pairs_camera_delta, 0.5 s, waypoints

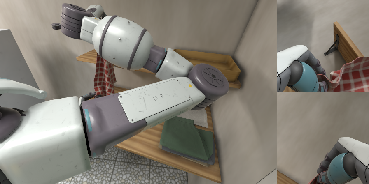R -177 -311 646, 10 12 99, 17 -98 10, 0, tips 21 49 154, 30 67 156, 6 64 155. L -269 25 874, 79 -44 42, 61 50 -62, 0, tips 22 -49 151, 29 -68 154, 6 -69 153. Base. Camera 1504, 2 -82 -57

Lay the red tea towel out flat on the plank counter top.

R: position x=+47 y=+25 z=-9 rotation rx=-9.0 ry=-6.6 rz=+6.5 grip=+1 thumb thumb_x=+1 thumb_y=+16 thumb_z=-5 index index_x=-1 index_y=-12 index_z=-4 middle middle_x=+0 middle_y=-5 middle_z=-3 | L: position x=-38 y=-95 z=-52 rotation rx=+5.6 ry=+24.6 rz=+25.3 grip=+1 thumb thumb_x=+1 thumb_y=-4 thumb_z=-1 index index_x=+0 index_y=+5 index_z=-2 middle middle_x=+0 middle_y=+0 middle_z=+0 | base forward=+0 left=+0 turn_left=+0.0
